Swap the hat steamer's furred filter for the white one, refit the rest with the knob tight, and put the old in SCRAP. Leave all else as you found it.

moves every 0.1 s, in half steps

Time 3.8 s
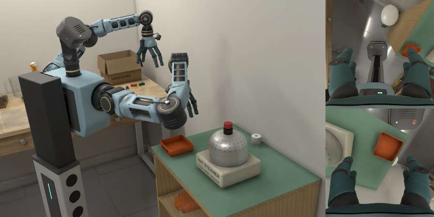C523 R512653599500600500425500566112t519434631i519566631m481566631r481434631e501625529 L476619676500600500575500434112t519566631i519434631m481434631r481566631e401580672

R497498500 L496500499
R497494500 L496496499
R496484499e500486500 L496486499e504490498
R496470499e500472500 L496470499e503474500
R496454499e500456500 L496454499e504458498
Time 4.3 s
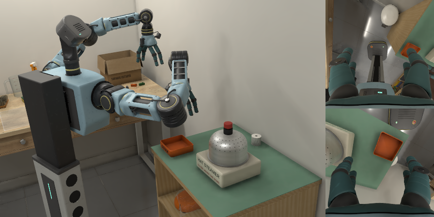C523 R512650599500600500425500566112t519434631i519566631m481566631r481434631e501623529 L476616676500600500575500434112t519566631i519434631m481434631r481566631e401579672

R496440499e500440500 L496440499e505452496
R497434500e500434500 L496434499e506450495
R498436499e500436500 L497436500e506450495
R498440499e500442500 L497440500e504448498
R498442499e500444500 L497444500e503446500
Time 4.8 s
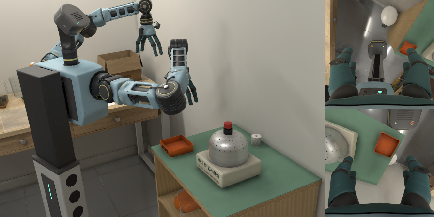C523 R512638599500600500425500566112t519434631i519566631m481566631r481434631e501611529 L476604676500600500575500434112t519566631i519434631m481434631r481566631e401568672

R496442499e500442500 L496442499e503444500
R496442499e500442500 L496442499e503444500
R496440499e500440500 L496440499e503444500
R497438500e500438500 L496440499e503444500
R497440500e500438500 L496440499e503444500
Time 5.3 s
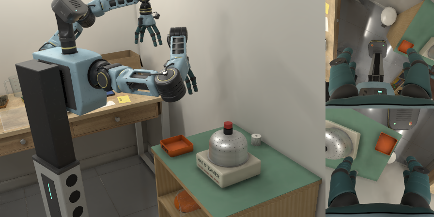C523 R512626599500600500425500566112t519434631i519566631m481566631r481434631e501599529 L476592676500600500575500434112t519566631i519434631m481434631r481566631e401556672

R497440500e500440500 L496440499e503444500
R496446499e500446500 L496446499e502444501
R496456499e500456500 L494458501e500446503
R496472499 L494474501e500464503
hold
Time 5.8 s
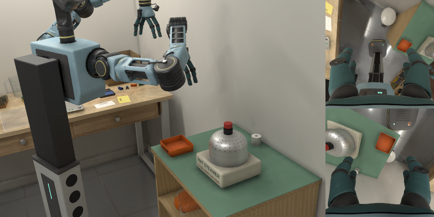C523 R512617599499600500425500566112t519434631i519566631m481566631r481434631e501589529 L476583676500600500575500434112t519566631i519434631m481434631r481566631e401545672

hold
hold
hold
B498497502
B494489508
B488478516
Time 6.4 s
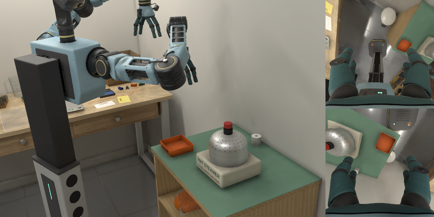C523 R512617599500600499424500565112t519434631i519566631m481566631r481434631e502589528 L475583676500600499576500435112t519566631i519434631m481434631r481566631e401544670

B483468523
B479460529
B476454534
B473449537
L499500502 B472447539
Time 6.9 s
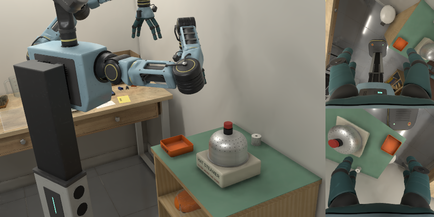C523 R521617589500600500417500556112t519434631i519566631m481566631r481434631e518589518 L476582660500600500583500444112t519566631i519434631m481434631r481566631e402544648

B472447539
B473448538
B475452535
B478458531
B481465525
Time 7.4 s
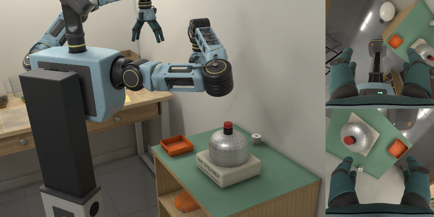C523 R532617578499600500410500545112t519434631i519566631m481566631r481434631e539588508 L478582644500600500590500455112t519566631i519434631m481434631r481566631e406544622

B486474519
B491484512
hold
hold
hold
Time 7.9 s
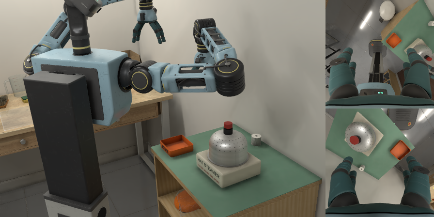C523 R536617576500600500409500541112t519434631i519566631m481566631r481434631e546587506 L479582639500600500591500459112t519566631i519434631m481434631r481566631e408544614

hold
hold
hold
hold
hold
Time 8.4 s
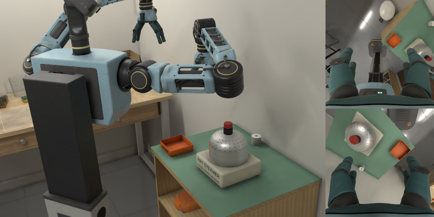C523 R536617576499600500409499541112t519434631i519566631m481566631r481434631e546589506 L479582639500600500591500459112t519566631i519434631m481434631r481566631e408544614

hold
hold
hold
R501498498500498497500
R503498500498496496500
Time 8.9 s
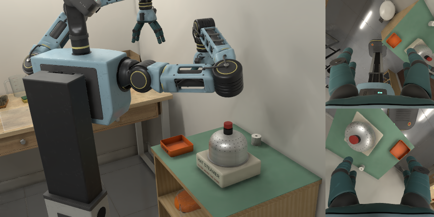C523 R536617577500600500409500541112t519434631i519566631m481566631r481434631e546588506 L479583639500600500591500459112t519566631i519434631m481434631r481566631e408544614

R507498500496496495500e498468499 Le506502499
R512496497493496492500e496460492
R523496489494498491500e489452487
R533496479493502490500e485450477
R544498467494508491500e477448463
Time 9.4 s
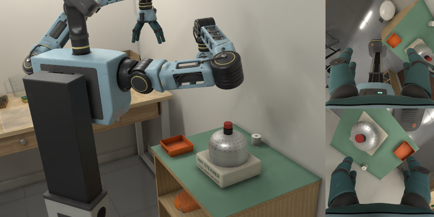C523 R539616576505600496408506539112t519434631i519566631m481566631r481434631e545580504 L479583640500600500591500459112t519566631i519434631m481434631r481566631e408544614

R554498453496512492500e469452450
R558502441498518496500e465466440
R557506433503522500500e460478436
R553510427505524504500e460494436
R545516429506524505500e462508437
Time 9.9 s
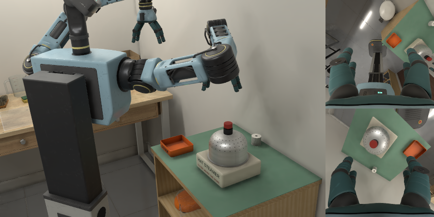C523 R551617565506600495413508549112t519434631i519566631m481566631r481434631e537573492 L479582639500600500591500459112t519566631i519434631m481434631r481566631e408544614

R536520434507522508500e466514445
R525520446509518509500e470518456
R517518460507514508500e478516466
R508512476504510505500e487512481
R502506487e494506491
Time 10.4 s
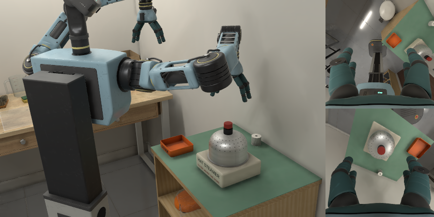C523 R557621555500600500420500560112t519434631i519566631m481566631r481434631e531576483 L479582639500600500591500459112t519566631i519434631m481434631r481566631e408544614

hold
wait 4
R496498499
R494496498
hold
R494496498
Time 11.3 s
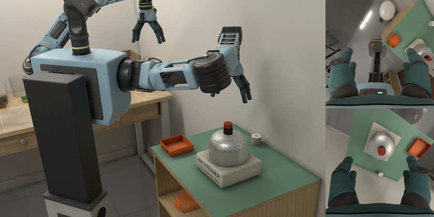C523 R557621554500600499421500561112t519434631i519566631m481566631r481434631e531576483 L479582639500600500591500459112t519566631i519434631m481434631r481566631e408544614

hold
hold
hold
R497502498500506500500t500507500i500493500m500493500r500507500
R497506498500514500500t500512500i500488500m500488500r500512500
R497512498501526498500t500511500i500489500m500489500r500511500
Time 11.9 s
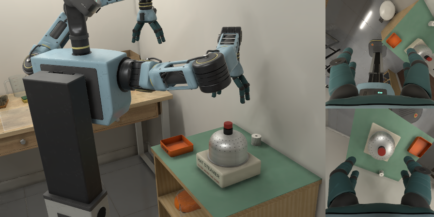C523 R557622554500600500423500564098t519443631i519558632m481558632r481442632e530576483 L479582639500600500591500459112t519566631i519434631m481434631r481566631e408544614

R496518499503534500500t500511499i500489499m500489499r500511499
R496522499502540501500t500511500i500489500m500489500r500511500
R497524500502544501500t500503501i500495501m500495501r500505501
R498524499500546500500t500516500i500476499m500476499r500524499
R498526499500546500500t500504500i500495500m500495500r500505500
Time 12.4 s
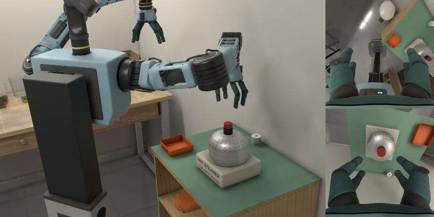C523 R557627554500600500445500584064t519459632i519539632m481539632r481461632e530574482 L479582639500600500591500459112t519566631i519434631m481434631r481566631e408544614

R497526498500546500500t500518498i500475497m500475497r500525497
R497526498501546498500t500495499i500507499m500507499r500493499e500502500
R496524499501544498500
R496522499501542498500t500490500
R496518499500536500500i500507500m500507500r500493500
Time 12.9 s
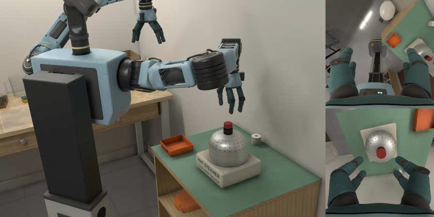C523 R557632554500600501474499596069t519456631i519542631m481542631r481458631e529574482 L479582639500600500591500459112t519566631i519434631m481434631r481566631e408544614

R498514499500528500500
hold
hold
R496500499
hold
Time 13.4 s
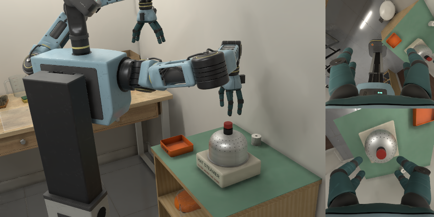C523 R557634554500600500483500599072t519456631i519544631m481544631r481456631e529574482 L479582639500600500591500459112t519566631i519434631m481434631r481566631e408544614

hold
hold
R493518500t500512500i500488500m500488500r500512500
R489538502
R485558504t500512500i500488500m500488500r500512500
R486566505t500512500i500488500m500488500r500512500
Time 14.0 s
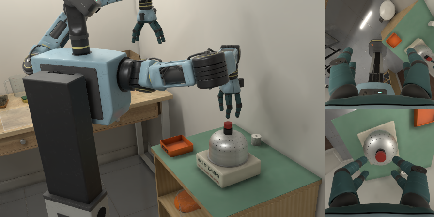C523 R556639554500600500483500598050t519467631i519534631m481534631r481466631e530574483 L479582639500600500591500459112t519566631i519434631m481434631r481566631e408544614

R488564503500502500500t500512500i500488500m500488500r500512500
R492556501t500512500i500488500m500488500r500512500
R493542500t500512500i500487500m500487500r500513500
R496526499t500511500i500487500m500487500r500513500
R497514498t500503499i500494498m500494498r500506498
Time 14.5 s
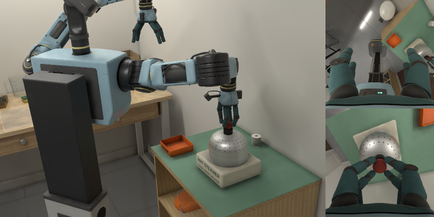C523 R554650555500600500484500599014t519486631i519516632m481517632r481483632e532574485 L479582639500600500591500459112t519566631i519434631m481434631r481566631e408544614

Rt500505497i500491496m500490496r500510496
Rt500508496i500487494m500485493r500515493
hold
Rr500514494
hold
hold
